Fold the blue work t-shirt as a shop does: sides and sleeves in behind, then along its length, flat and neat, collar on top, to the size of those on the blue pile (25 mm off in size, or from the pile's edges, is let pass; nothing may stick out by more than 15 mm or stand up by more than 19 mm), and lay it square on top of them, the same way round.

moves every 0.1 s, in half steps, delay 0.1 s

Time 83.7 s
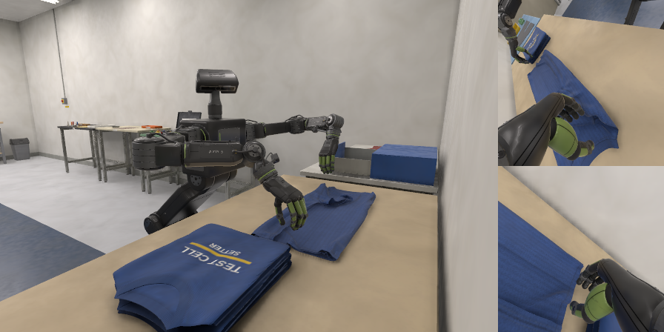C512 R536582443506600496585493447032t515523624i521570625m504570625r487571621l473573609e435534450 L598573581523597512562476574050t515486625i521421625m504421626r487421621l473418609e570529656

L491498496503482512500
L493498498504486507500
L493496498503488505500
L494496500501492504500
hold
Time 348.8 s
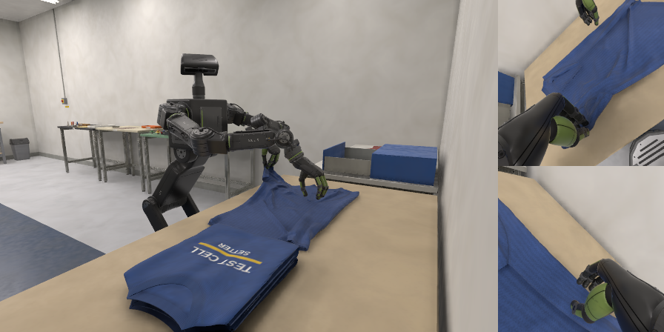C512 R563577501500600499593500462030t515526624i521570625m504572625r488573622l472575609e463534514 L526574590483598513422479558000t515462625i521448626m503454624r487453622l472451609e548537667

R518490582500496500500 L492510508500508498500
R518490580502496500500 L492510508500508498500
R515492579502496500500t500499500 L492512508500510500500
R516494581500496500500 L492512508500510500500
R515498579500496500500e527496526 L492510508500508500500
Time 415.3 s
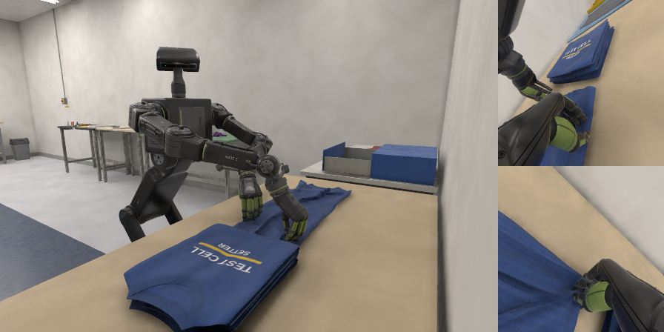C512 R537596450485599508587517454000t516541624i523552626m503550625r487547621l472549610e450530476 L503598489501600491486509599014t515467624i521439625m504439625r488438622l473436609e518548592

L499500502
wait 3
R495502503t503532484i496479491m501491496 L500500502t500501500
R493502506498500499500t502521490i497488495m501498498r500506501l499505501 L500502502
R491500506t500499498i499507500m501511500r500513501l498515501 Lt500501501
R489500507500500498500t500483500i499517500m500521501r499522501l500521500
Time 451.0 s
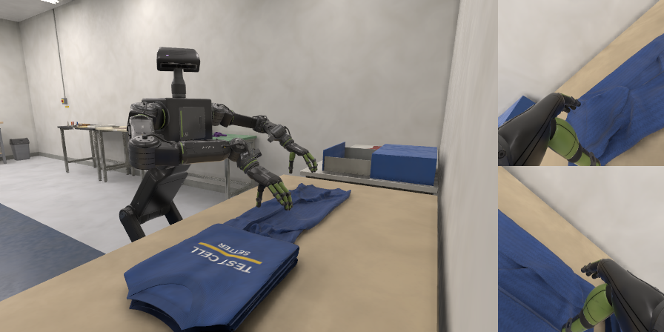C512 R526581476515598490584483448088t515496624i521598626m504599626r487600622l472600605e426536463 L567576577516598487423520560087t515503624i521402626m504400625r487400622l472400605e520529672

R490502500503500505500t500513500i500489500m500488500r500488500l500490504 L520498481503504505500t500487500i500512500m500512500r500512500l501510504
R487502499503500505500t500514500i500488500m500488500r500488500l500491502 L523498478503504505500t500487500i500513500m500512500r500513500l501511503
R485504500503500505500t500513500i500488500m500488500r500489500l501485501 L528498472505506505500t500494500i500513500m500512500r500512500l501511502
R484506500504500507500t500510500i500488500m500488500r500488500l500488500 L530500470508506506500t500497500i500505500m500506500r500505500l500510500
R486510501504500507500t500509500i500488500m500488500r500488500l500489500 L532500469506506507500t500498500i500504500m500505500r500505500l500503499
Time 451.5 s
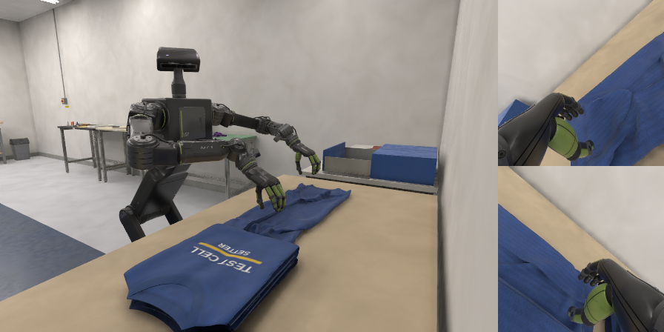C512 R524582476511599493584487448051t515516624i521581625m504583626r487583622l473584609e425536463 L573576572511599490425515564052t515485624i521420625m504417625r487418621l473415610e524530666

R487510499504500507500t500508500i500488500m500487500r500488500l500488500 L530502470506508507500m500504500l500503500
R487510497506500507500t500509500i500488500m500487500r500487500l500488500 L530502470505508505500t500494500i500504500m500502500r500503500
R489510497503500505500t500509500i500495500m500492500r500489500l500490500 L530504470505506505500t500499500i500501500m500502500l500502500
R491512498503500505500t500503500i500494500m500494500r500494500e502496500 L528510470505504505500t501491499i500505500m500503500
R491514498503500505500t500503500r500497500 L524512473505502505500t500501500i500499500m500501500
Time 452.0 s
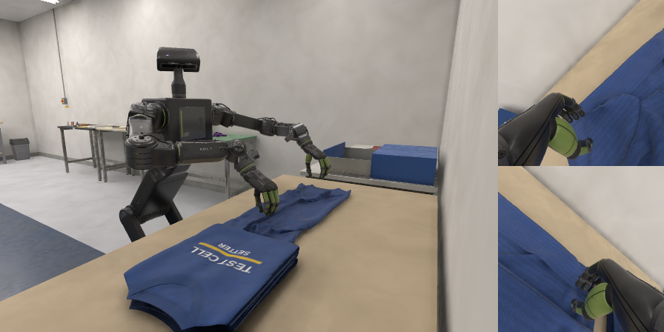C512 R520586476504600497585496447018t515531625i521564626m504563626r487563622l472564609e424535463 L582578563504600496429505570042t515481624i521425625m504423625r487423621l473421609e531532650

R493512498503500503500t500503499i500497499m500498499 L519514479505502505500
R495512497503500503500t501511497i499494498m500496498 L514514482505502503500
R495508497t500503499i500498499m500498499 L511510487502502501500
Rt501506498i500496499m500498499 L506504492t500501500
R498500500t501509497i500495499m500497500
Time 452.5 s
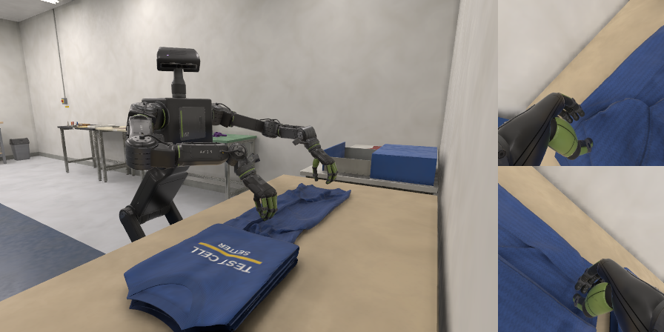C512 R519590475500600500585500447006t515537623i521558624m504559624r487561622l472563609e424536463 L587582558499600500430500572043t515482624i521424625m504424625r487423621l473421609e532533642

Rt501509497
Rt499493502i500505501m500502501
Ri500506502m500504501
Rt499491503
L498500500
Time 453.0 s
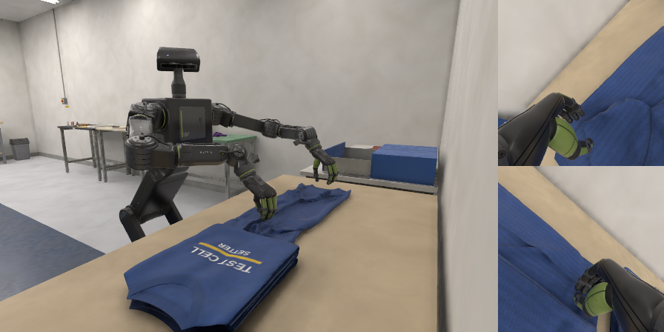C512 R519590475500600500585499447009t515535623i521560625m504560625r487561622l472563609e424536463 L587582557500600500430500572043t515482624i521424625m504424625r487423621l473421609e532533642

L498502499
R498500500 L499506496
R498504500 L501510496
R498506500 L502514493
R498508500 L502518493
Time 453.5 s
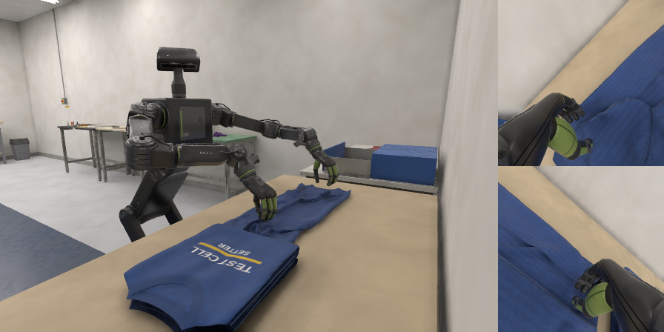C512 R519591475500600500585499447013t515533624i521561626m504560625r487561622l472563609e424536463 L587584557500600500430500572043t515482624i521424625m504424625r487423621l473421609e532534640

R496510501 L500522494
R496512501 L499524496
R498512500 L500524498
R498510500 L500520500
R498510500 L498518500
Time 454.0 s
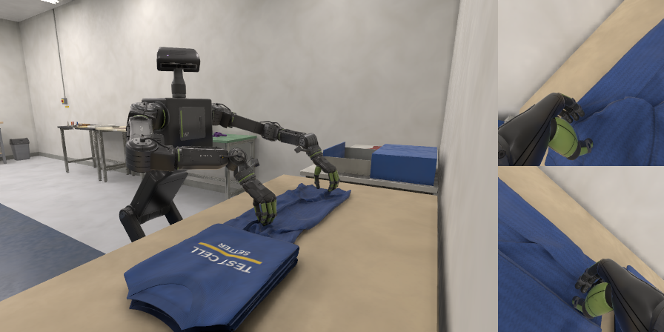C512 R519594475500600500585499447013t515533624i521561626m504561625r487561622l472563609e424538463 L588591555500600500430500572043t515482624i521424625m504424625r487423621l473421609e532537638

R498508499 L496514501
R498506499 L498508500
L498502500
hold
hold
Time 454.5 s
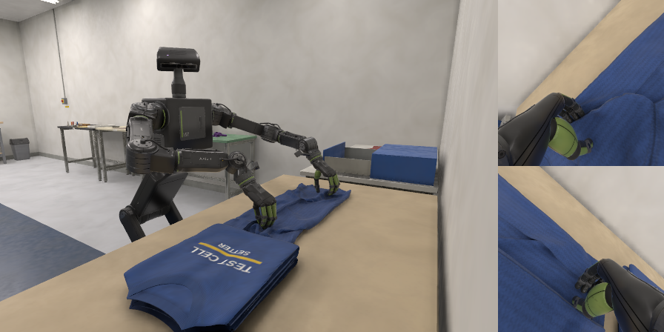C512 R519596474500600500585499447013t515533624i521561626m504560625r487561622l472563609e424539464 L588594555500600500430500572043t515482624i521424625m504424625r487423621l473421609e531538638

hold
hold
hold
L499496502
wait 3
R496498499 Lt500495500i500505500m500505500r500505500l500505500
R495498497
R494498493 Li500505500m500505500r500505500l500505500
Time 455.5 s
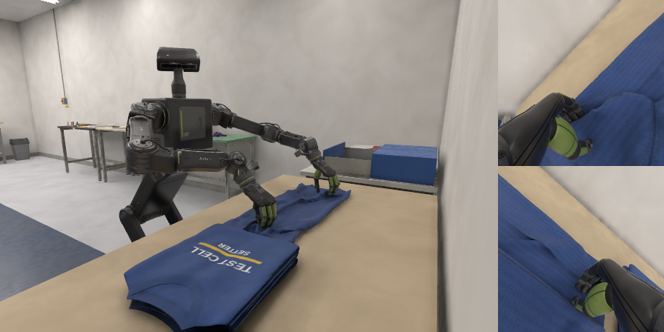C512 R519596474500600500585499447013t515533624i521561626m504560625r487561622l472563609e423539463 L588594555500600500430500572039t515480624i521426625m504427625r487425621l473424609e531538638

R492498492 Lt500496500i500505500m500505500r500505500l500505500
R491498490 Li500505500m500505500r500505500l500505500
R491498488 Lt500496500i500505500m500505500r500505500l500505500
R491498488 Lt500496500i500505500m500505500r500505500l500505500
R489496488 Lt500496500i500505500m500505500r500505500l500505500
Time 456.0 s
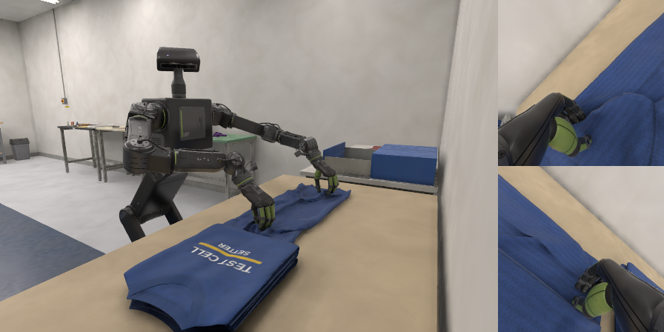C512 R517596472500600500585499447013t515533624i521561626m504561625r487561622l472563609e422538463 L588594555500600500430500572027t515475624i521433625m504434625r487433621l472431609e531538638

R488496486 Lt500496500i500505500m500505500r500505500l500505500
R490498486 Lt500496500i500505500m500505500r500505500l500505500
R491498488 Lt500496500i500505500m500505500r500505500l500505500
R491498488 Lt500496500i500505500m500505500r500505500l500505500
R491498488 Lt500495500i500506500m500505500r500505500l500505500
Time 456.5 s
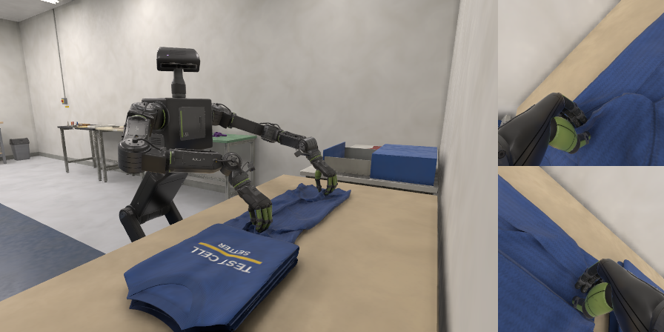C512 R515596468501600500585499447013t515533624i521561626m504561625r487561622l472563609e418538461 L588594555500600500430500572012t515469624i521442626m504442625r487441622l472440609e531538638

R491498490 Lt500495500i500506500m500505500r500505500l500505500
R492498492 Lt500495500i500506500m500505500r500505500l500505500
R495498495 Lt500495500i500506499m500505500r500505500l500505500
Lt500494499i500507498m500506499r500505500l501505500
Lt500492499m500506499r500505500l501504500
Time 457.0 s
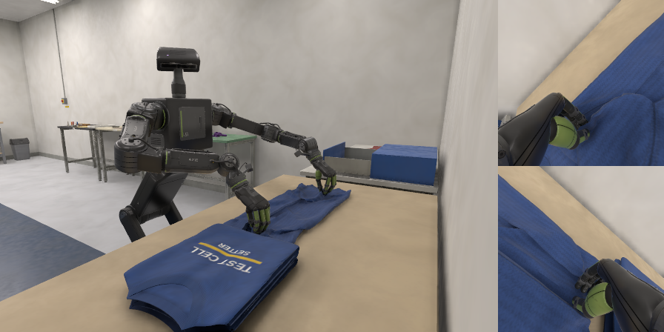C512 R513596465500600500585499447013t515533624i521561626m504561625r487561622l472563609e417537461 L588594555500600500430500572002t515465625i521448626m504448626r487449622l472448609e531538638

Lt501485495i499509497m501504498
Lt502472489i498516494m501507496
Lt504463482i497522490m501511494
hold
hold
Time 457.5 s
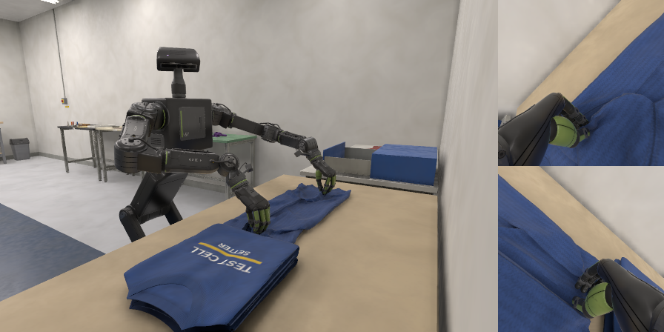C512 R513596465500600500585499447013t515533624i521561626m504561625r487561622l472563609e417537461 L588594555500600500430500572000t516463625i522449626m503452625r487453622l473451609e531538638

hold
R498494500 L499494502
R498488500 L497488503
R498482500e505486497 L493482506
R498480500 L492478508500498500500
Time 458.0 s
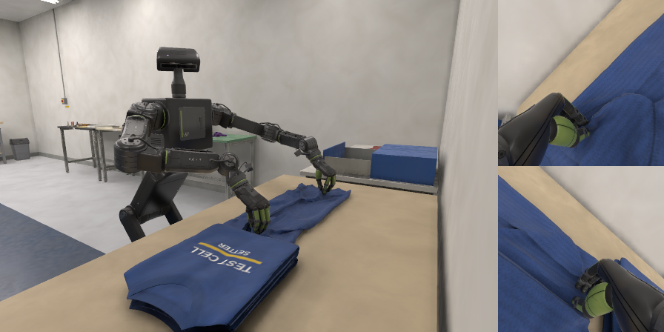C512 R513595465501600500585499447013t515533624i521561626m504561625r487561622l472563609e417536460 L588593556500600500430500572000t516463625i522449626m502453625r487453622l473451609e531538639

R498476500 L492474510e504484509
R498472500 L492472510500498500500
R498474500 L492474510500496500500
R498478500 L494478508
R498482500 L493482506
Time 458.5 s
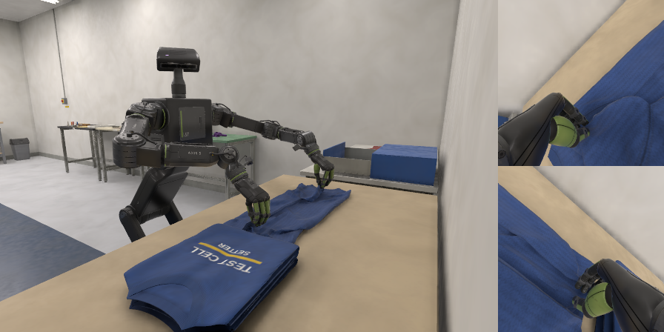C512 R513589465500600500585499447013t515533624i521561626m504561625r487561622l472563609e416533460 L586586558500600500428500570000t516463625i522449626m502453625r487453622l473451609e532534643

R498486500 L495488503
L497492503
hold
hold
L498498500
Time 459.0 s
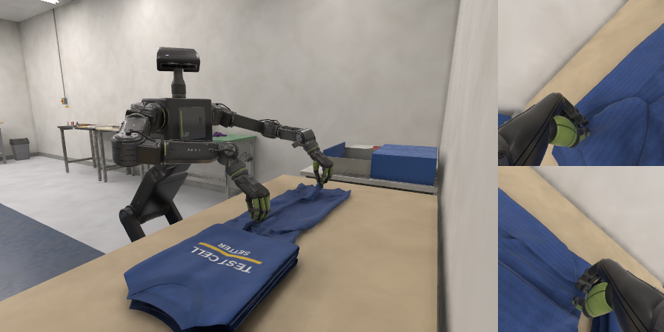C512 R513587465500600500585499447013t515533624i521561626m504561625r487561622l472563609e416533459 L585584559500600500428500570000t516463625i522449626m502453625r487453622l473451609e532534644

hold
hold
R499498502
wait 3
R493498504
R485500508 L496496501500498500500
R478500512 L495492503
R474500513 L493490506
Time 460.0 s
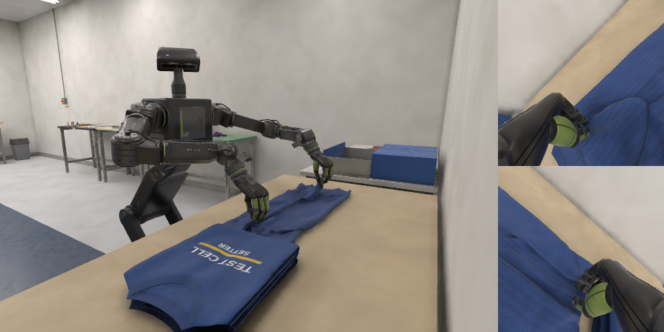C512 R512587466501600500585499447013t515533624i521561626m504561625r487561622l472563609e415533459 L585584559500600500428500569000t516463625i522449626m502453625r487453622l473451609e532534644

R471502516 L491488506
R467506516 L489486507
R470508514 L487484507500498500500
R476508512 L485484508
R480510511500500502500 L485484508500498500500
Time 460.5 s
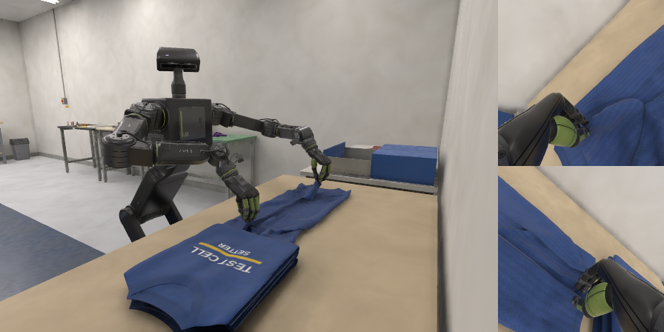C512 R504589470501600500585499447013t515533624i521561626m504561625r487561622l472563609e409534458 L583582560500600500427500569000t516463625i522449626m502453625r487453622l473451609e532533646

R484510510 L486482510
R489512507 L482480511500498500500
R491514504 L480480511500496500500
R493514504 L480480511500496500500
R495512503 L482480509
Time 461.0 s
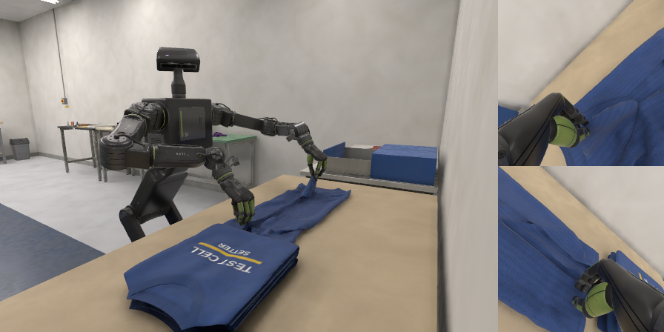C512 R501593472500600500585500447013t515533624i521561626m504561625r487561622l472563609e407535459 L578577563500600500425500567000t516463625i522449626m502453625r487453622l473451609e531531651

R497508503 L485484508500498500500
R498506500 L489488507
hold
hold
L498498500
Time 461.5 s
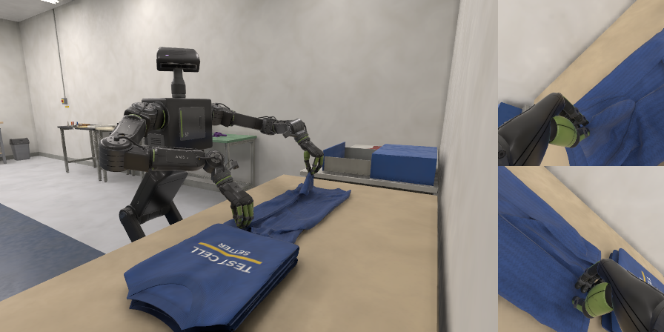C512 R500595472500600500585500447013t515533624i521561626m504560625r487561622l472563609e407536459 L576574564500600500425500566000t516463625i522449626m502453625r487453622l473451609e530530653

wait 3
R499502502
R498506500
R498508500
R498508500
hold
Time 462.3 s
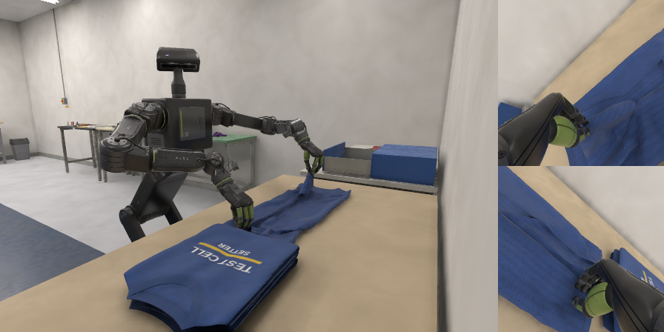C512 R500597472500600500585500447012t515533624i521560626m504560625r487561622l472563609e407537459 L576574564500600500425500566000t516463625i522449626m502453625r487453622l473451609e530530653

hold
hold
L493492504
Ri500500499 L485484508502498501500
L476476512502496501500
Rt500501500 L471474516503496503500
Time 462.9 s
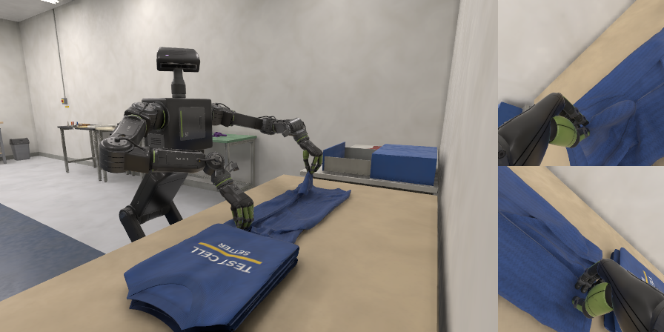C512 R500597472500600500585500447012t515533624i521560625m504560625r487561622l472563609e407537459 L574573565499600500424499565000t516463625i522449626m502453625r487453622l473451609e530529653

L464472519503496503500
L456470523503496505500
Ri500500501 L454472524503496505500
L454480522503496505500e495482520
L452488522506496507500
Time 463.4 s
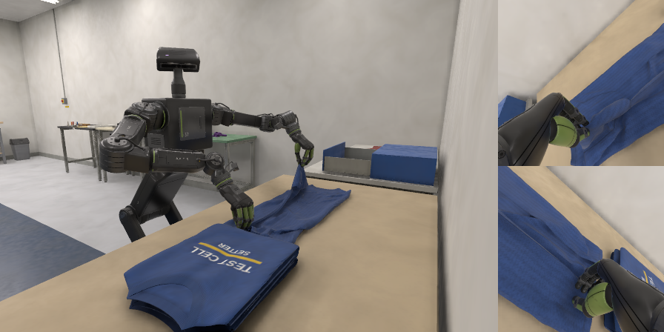C512 R500597472500600500585500447012t515534624i521560625m504560625r487561622l472563609e407537459 L563565571496600503422495562000t516463625i522449626m502453625r487453622l473451609e528525660

L450494523506496509500
L448496521506494509500
L446498522509494510500
L445496520509494510500
L447496517506494509500
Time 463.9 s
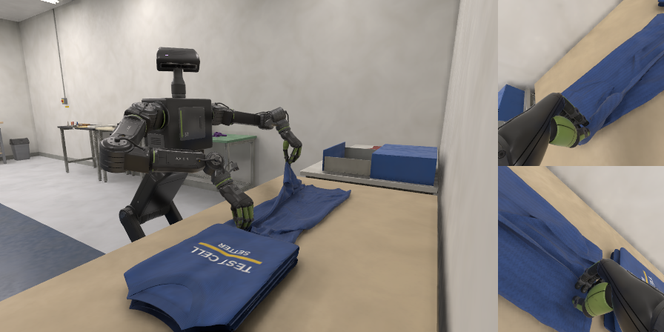C512 R500597472500600500585500447012t515534624i521560626m504560625r487561622l472563609e407537459 L549564578487599509419484557000t516463625i522449626m502453625r487453622l473451609e527523664

L447500517506496509500
L449506517507496511500
Rm500500501 L448514515507496513500
L450522513507496513500
Rt500499500 L451528512507498511500
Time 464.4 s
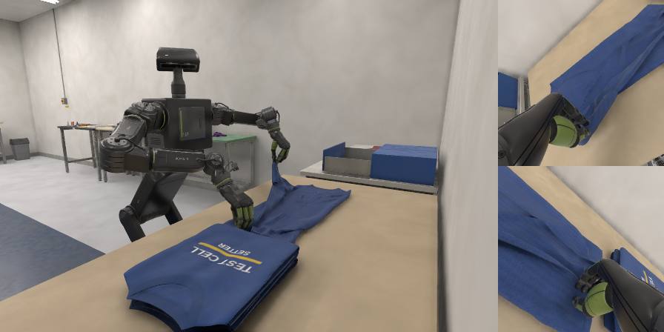C512 R500597472500600500585500447012t515534624i521560626m504560626r487561622l472563609e407537459 L534566582478596514419473552000t516463625i522449626m502453625r487453622l473451609e526524665

L456530513506498509500
Ri501501500 L466530511506498507500
Rm500501500 L473530507504500507500
L483524504
L488518503500500502500
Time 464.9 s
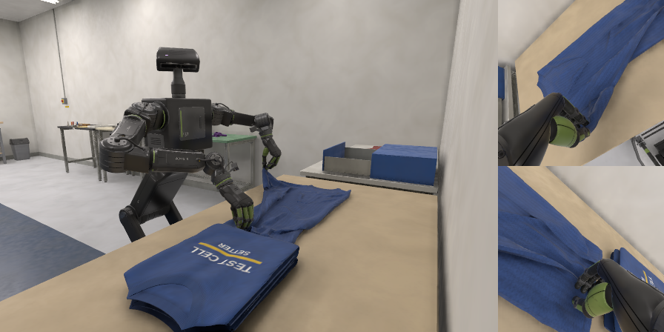C512 R500597472500600500585500447012t515533624i522560625m504560626r487561622l472563609e407537459 L525575585470594518421465550000t516463625i522449626m502453625r487453622l473451609e525527665

Ri500501500m500501500 L492508502
Rt500501500
Ri499501500
L500498500
hold
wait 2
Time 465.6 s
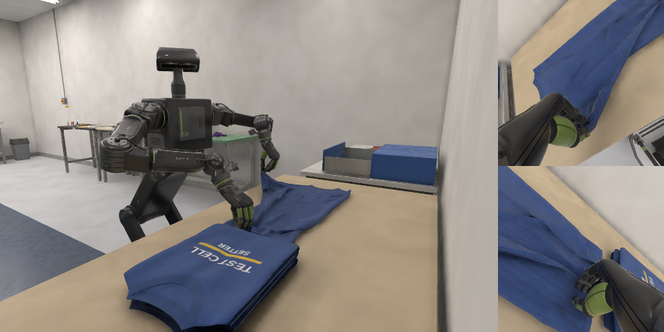C512 R500597472500600500585500447012t515534624i521561625m504561625r487561622l472563609e407537459 L524577585470594519421465550000t516463625i522449626m502453625r487453622l473451609e525528666

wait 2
Ri500500501
L500496500
L504490499
Rt500499500 L510480498500500498500
L515472494497500495500e504484499
Ri501500500 L521466493496500493500
L527460491496500493500
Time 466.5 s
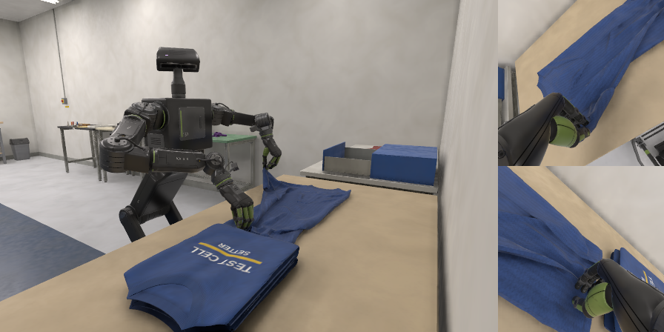C512 R500597472500600500585500447012t515533624i521560626m504561625r487561622l472563609e407537459 L527573584472595517420467550000t516463625i522449626m502453625r487453622l473451609e526526665

Ri500501499 L533456490496500491500
Rt501500500 L536460489496500491500
L538462488494500491500
Rm500500499 L540464486493502489500
L542466485493504489500
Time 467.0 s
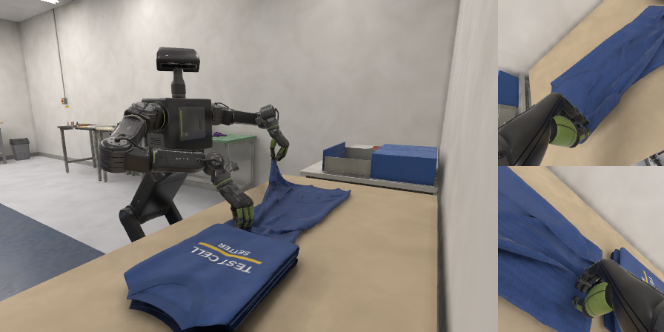C512 R500597472500600500585500447012t515533624i521561625m504560625r487561622l472563609e407537459 L538561580481597512418478552000t516463625i522449626m502453625r487453622l473451609e527522664

Ri500501500 L544466487493504487500
Rt500504499i499500500r500495500l500495500 L546472485493506487500
Rt500509497i500497499m500498500 L545480483493506489500
Rt501514496i500494499m500497500 L545490483494504491500
Rt501512496m500497499 L547502480494506491500
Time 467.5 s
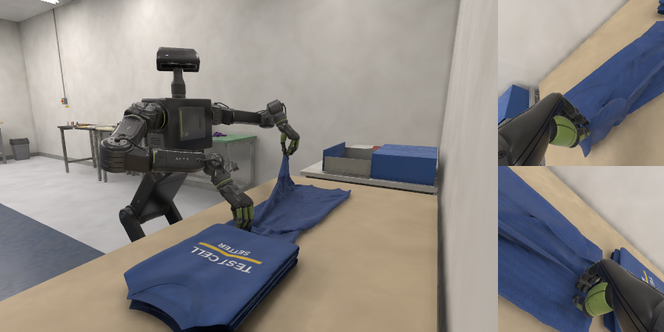C512 R500597472500600500585500447003t516541622i521558624m504559624r487556622l472558609e407537459 L551555575491599506419489557000t516463625i522449626m502453625r487453622l473451609e528521661

Rt501506498 L546512476494506493500
Rt500500501m500499500r500499500l500499500 L546520476497506495500
Rt500496502i500501500m500500501 L544524477497506495500e506508484
Rt500495502 L542524477495506495500
Ri500501501r500498500l500498500 L540526480495506495500
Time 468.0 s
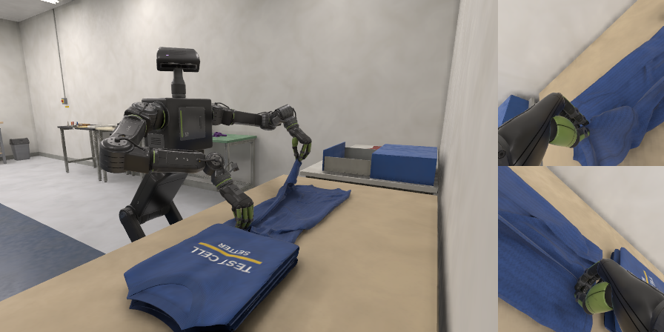C512 R500597472500600500585500447000t516543622i521557624m504557624r487555622l472557609e407537459 L565561569496600503422495562000t516463625i522449626m502453625r487453622l473451609e530524657

Rt499496501i500501501 L538530480497506497500
Rt499497501i500502501 L536534481499506496500
Rt499497501 L534538481497504497500
Rm500501501 L533540482497504497500
Rt500498501 L531542482497506497500
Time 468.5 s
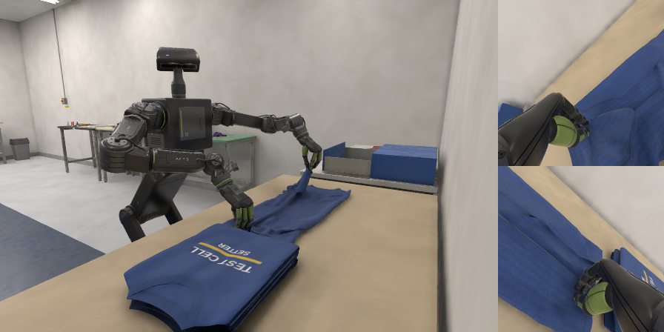C512 R500597472500600500585500447004t515539623i521557625m504557625r487553622l472555609e407537459 L575571563499600501425498566000t516463625i522449626m502453625r487453622l473451609e531529651

L529542483497506497500
L527544485500504498500
L525542485500504498500
Rm500499500 L519536487500504498500
L515532492
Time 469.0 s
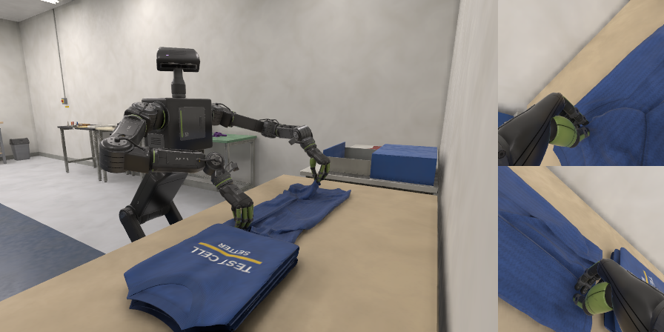C512 R500597472500600500585500447005t515538624i521557625m504557625r487553622l472555609e407537459 L582582559500600500428500570000t516463625i522449626m502453625r487453622l473451609e532533645

L511524495500502500500
Rr500499500l501499500 L507514496
L501506498
hold
hold
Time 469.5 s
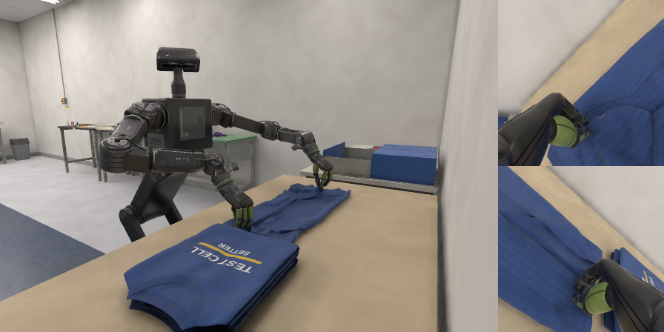C512 R500597472500600500585500447004t515538624i521557625m504557625r487553622l473554609e407537459 L585588557500600500429500571000t516463625i522449626m502453625r487453622l473451609e532536642

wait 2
L502498501
L506498500
L510498500
L514498499500502500500
L516500498e503492489
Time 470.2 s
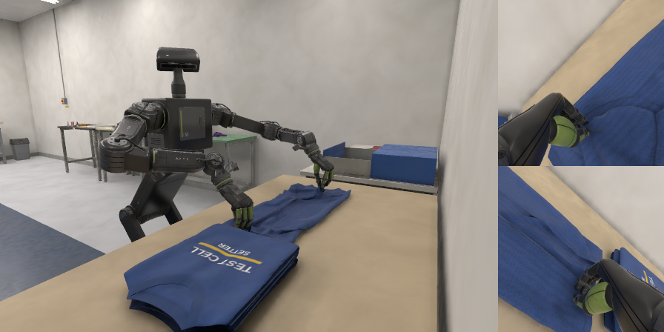C512 R500597472500600500585500447004t515538624i521557625m504557625r487553622l473554609e407537459 L586588557500600500429500570000t516463625i522449626m502453625r487453622l473451609e532536641

L514500499498502499500
L512502499
L510504498500502500500
L508506498502502501500
L505508497505500503500
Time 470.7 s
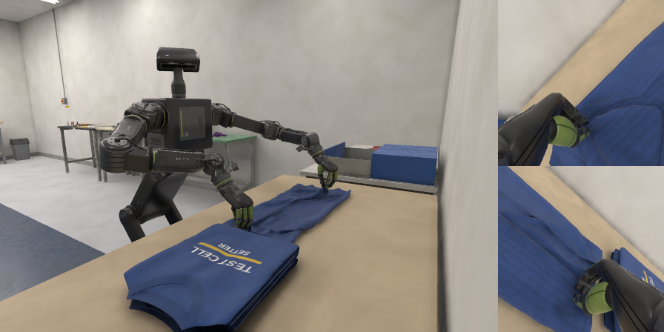C512 R500597472500600500585500447004t515538624i521557625m504557625r487553622l473554609e407537459 L590589557500600500430500572000t516463625i522449626m502453625r487453622l473451609e532535638

L503510497505500503500
L502510500503500503500
L500508500
L500506500502500501500
hold
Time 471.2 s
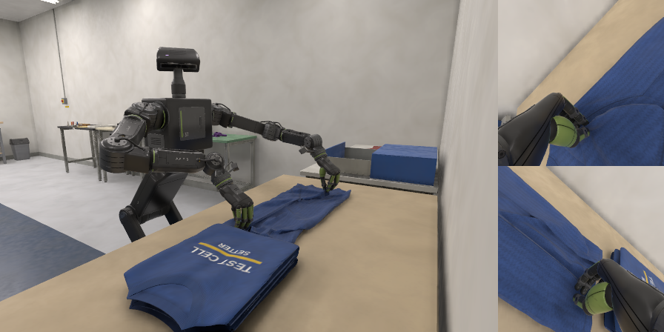C512 R500597472500600500585500447004t515538624i521557625m504557625r487553622l473554609e407537459 L592592556497600503431496572000t516463625i522449626m502453625r487453622l473451609e533536634

hold
L498498500
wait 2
L494494501498500499500
L491488504495500495500
L489482507492500492500
